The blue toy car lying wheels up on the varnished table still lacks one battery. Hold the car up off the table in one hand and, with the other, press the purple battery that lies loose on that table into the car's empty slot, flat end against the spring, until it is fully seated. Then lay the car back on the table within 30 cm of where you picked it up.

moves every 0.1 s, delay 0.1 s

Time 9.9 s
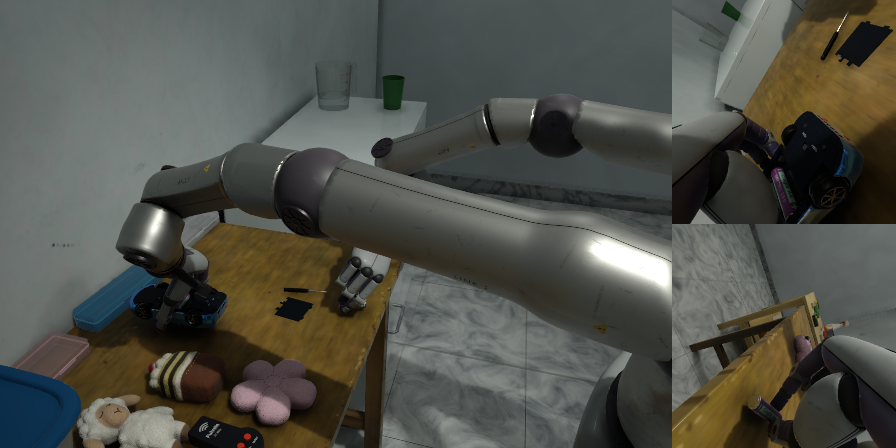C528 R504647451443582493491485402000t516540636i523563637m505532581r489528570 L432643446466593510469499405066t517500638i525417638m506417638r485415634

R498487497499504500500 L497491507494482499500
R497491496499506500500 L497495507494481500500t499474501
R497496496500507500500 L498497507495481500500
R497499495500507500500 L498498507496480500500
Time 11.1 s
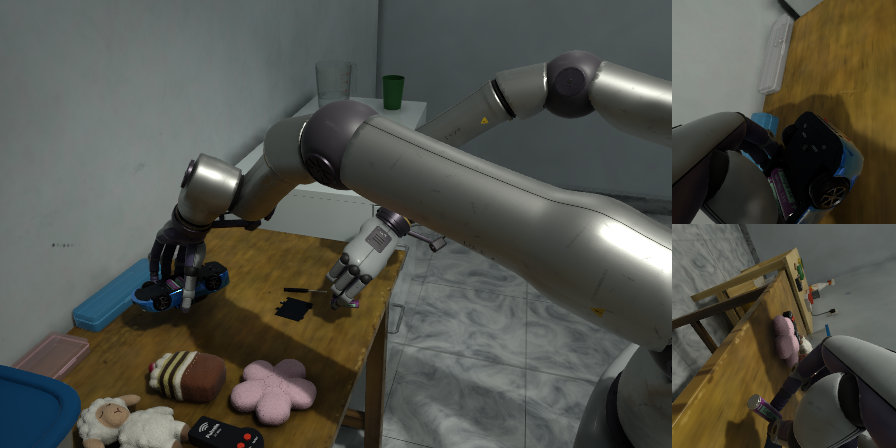C528 R501643446443582509463484409000t516540636i523563637m506532581r489528570 L432639450478593472551487415066t517500638i525417638m505417638r485415634

R498504496500507500500 L506502497503481505500
R498509496500505499500 L507503496504482506500t498474501
R499513497500503500500t503511497i499489496m500500498 L507509496504484507500
R500514499 L507515497504487506500
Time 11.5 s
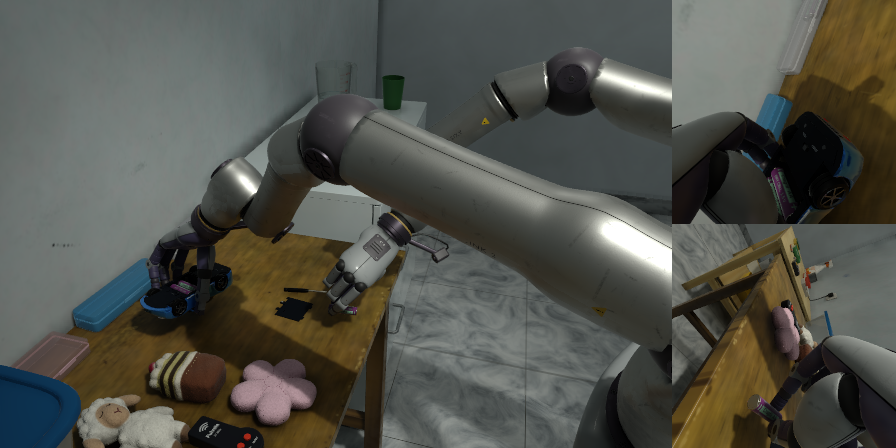C528 R500645444445582515454485412000t516540636i523563637m505532581r489528570 L434641449479593470574495433066t517500638i525417638m506417638r485415634

R500510500 L504515499503493503500
R500506500 L501511499
L500508500
R500501500 L500505500
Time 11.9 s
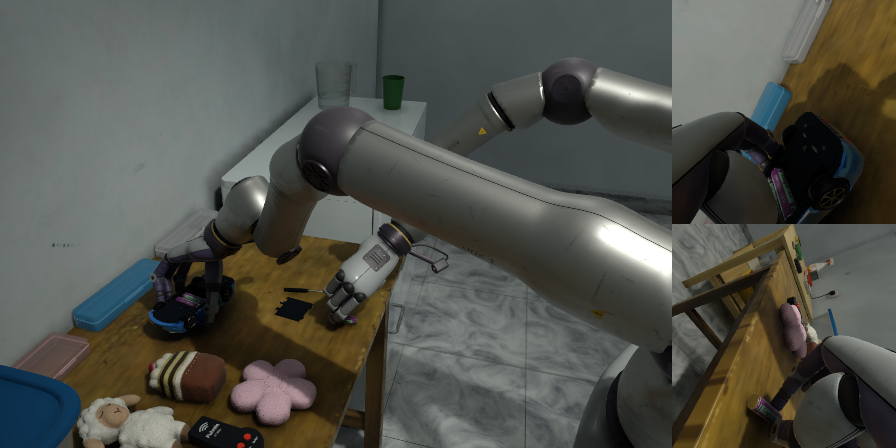C528 R500649444445582515454485413000t516540636i523563638m505532580r489528570 L436647448478593471580500439066t516500638i525417638m505417638r485415634

R500501500
hold
hold
Rt503510497 Lt499476501i499519496r500504500
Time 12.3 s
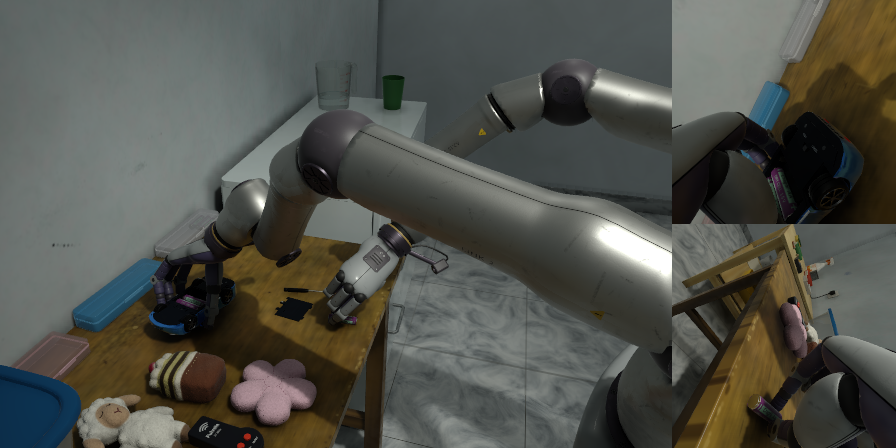C528 R500649444444582515454485413000t516540636i523563638m506532580r489528570 L436647448478593471580500439066t516500638i525417638m505417638r485415634

Rt502505499i500495498m500500499 L500501500t500489501i499509498m500506498r500502500
Rt500499500i500501500m500500501 Lt500501500i500499500m500499500r500500499
Rm500500501 Lr500499500
Rt500499500i500502500m500500499 Lt500501501i500498500m500498500r500498500
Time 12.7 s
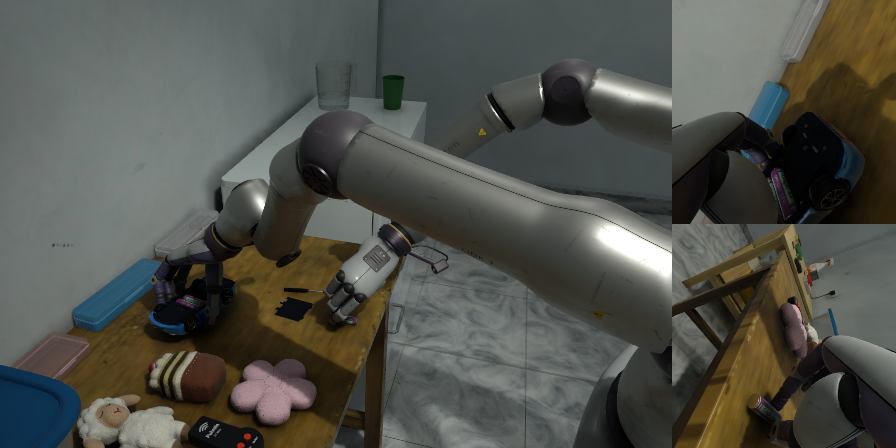C528 R500649444444582515454485413000t516538637i524564638m506532581r489528570 L436647448478593471580500439070t517503637i525416638m505416638r485414633

Rt500498500i500502500m500500499 Lt500500501i500498500m500498500r500497500
Rt500497500i500503500 Lt500501500i500497500m500497500r500497500
Rt500490500i501509500m500500506r500500508 Lt500504499i501486500m500487500r499486500
Rm500502510r500501512 Lt500506498i502478499m500474498r498479500
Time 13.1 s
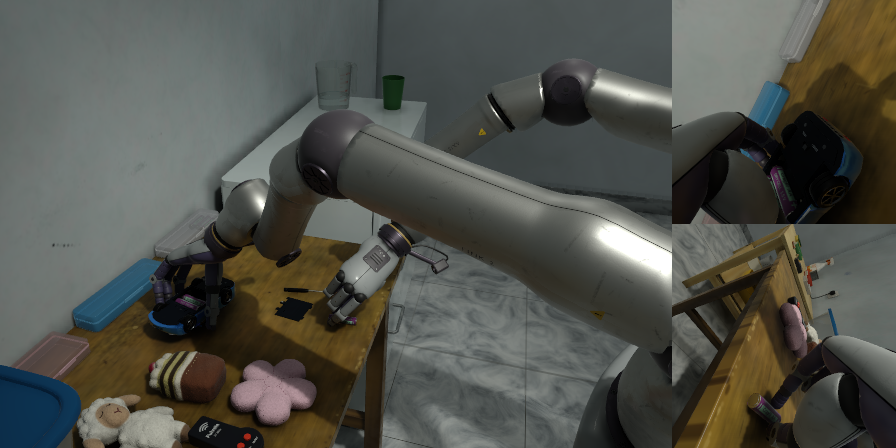C528 R500649444444582515454485413000t516534637i524568638m505532581r489528572 L436647448478593471579500439080t516507637i526410638m505411638r485408634

Rt501492500i501507500m500503510r500502514 Lt500507498i502478499m500476499
Rm500503510r500502510 Lt500503499i501488500m500487500r499489500
Rm500502508r500502506
Rm500501507r500501503 Lm500501500
